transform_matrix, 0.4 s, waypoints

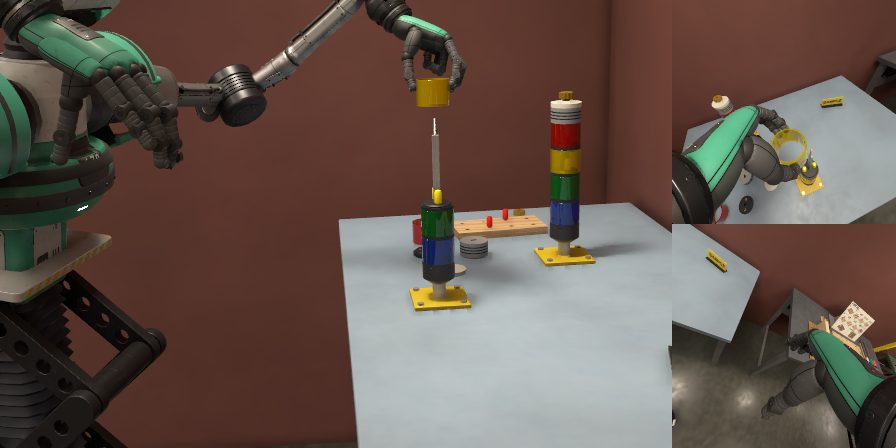R 379 -399 426, 0 0 -100, 100 0 0, 96, tips 15 -12 123, 21 106 124, 4 106 125, -13 107 122, -28 104 102. L 585 396 387, 9 -46 -88, -98 -20 0, 52, tips 15 -12 124, 23 -79 125, 6 -78 126, -10 -42 56, -22 -42 51. Base. Camera 790 -1177 580, -23 93 -27, 97 23 -6
right matrix: -0.002 1.000 0.000 0.379 1.000 0.002 0.005 -0.399 0.005 0.000 -1.000 0.426; gripper: 0.096; thumb: 0.015 -0.012 0.123; index: 0.021 0.106 0.124; middle: 0.004 0.106 0.125; ring: -0.013 0.107 0.122; little: -0.028 0.104 0.102
left matrix: 0.174 -0.981 0.089 0.585 -0.868 -0.196 -0.457 0.396 0.466 0.002 -0.885 0.387; gripper: 0.052; thumb: 0.015 -0.012 0.124; index: 0.023 -0.079 0.125; middle: 0.006 -0.078 0.126; ring: -0.010 -0.042 0.056; little: -0.022 -0.042 0.051
base: 0.000 0.000 0.000

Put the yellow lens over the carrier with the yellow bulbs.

right matrix: -0.001 1.000 -0.001 0.379 1.000 0.001 0.000 -0.399 0.000 -0.001 -1.000 0.426
left matrix: 0.179 -0.979 0.093 0.593 -0.867 -0.202 -0.457 0.354 0.466 0.001 -0.885 0.359; gripper: 0.037; thumb: 0.016 -0.026 0.123; index: 0.023 -0.071 0.124; middle: 0.006 -0.069 0.123; little: -0.021 -0.041 0.051
base: 0.000 -0.001 0.000
